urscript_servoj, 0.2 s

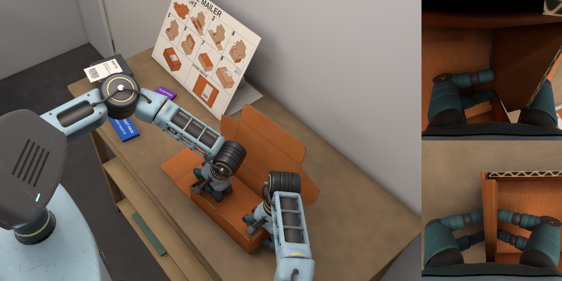R joints 84 32 -95 82 -88 87 135, 493 -144 8, -15 -1 -99, -9 100 0, 11, tips 19 -13 106, 19 14 106, -19 14 106, -19 -12 105. L joints 95 8 -117 75 -85 85 161, 487 83 -8, -3 34 -94, -9 94 34, 0, tips 19 8 108, 19 -4 104, -19 -4 104, -19 8 107. Torso joints 676. Base. Camera 83 -454 1018, 39 50 -77, 79 -61 0
servoj([1.4646, 0.5557, -1.6616, 1.4352, -1.5295, 1.5173, 2.3605]) # right
rq_move(230) # right
set_thumb([0.019, -0.013, 0.106]) # right
set_index([0.019, 0.014, 0.106]) # right
set_middle([-0.019, 0.014, 0.106]) # right
set_ring([-0.019, -0.012, 0.105]) # right
servoj([1.6564, 0.1348, -2.0365, 1.3115, -1.4807, 1.4843, 2.8090]) # left
rq_move(255) # left
set_thumb([0.019, 0.008, 0.108]) # left
set_index([0.019, -0.004, 0.104]) # left
set_middle([-0.019, -0.004, 0.104]) # left
set_ring([-0.019, 0.008, 0.107]) # left
set_torso([0.676])
set_base([0.000, 0.000, 0.0000])

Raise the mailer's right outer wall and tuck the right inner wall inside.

servoj([1.4671, 0.5513, -1.6590, 1.4265, -1.5255, 1.5217, 2.3549]) # right
rq_move(255) # right
set_thumb([0.019, -0.009, 0.105]) # right
set_index([0.019, 0.007, 0.103]) # right
set_middle([-0.019, 0.007, 0.103]) # right
set_ring([-0.019, -0.005, 0.102]) # right
servoj([1.6364, 0.1205, -2.0514, 1.2886, -1.4884, 1.4785, 2.8061]) # left
set_thumb([0.019, -0.003, 0.100]) # left
set_index([0.019, 0.007, 0.096]) # left
set_middle([-0.019, 0.007, 0.097]) # left
set_ring([-0.019, -0.007, 0.095]) # left
set_torso([0.675])
set_base([0.000, 0.000, 0.0004])
